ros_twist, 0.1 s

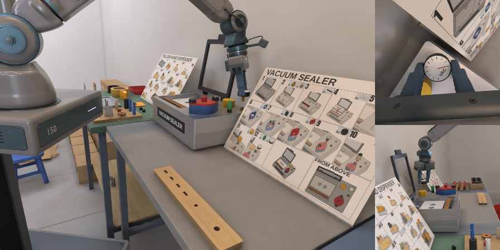R 655 274 180, 23 -6 -97, -25 -97 0, 40. Camera 559 -583 337, -10 94 -32, 99 12 3

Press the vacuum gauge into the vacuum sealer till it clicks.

twist: {linear: {x: 0.008, y: 0.022, z: -0.051}, angular: {x: 0.00, y: 0.00, z: 0.00}}
gripper: {position: 0.030}
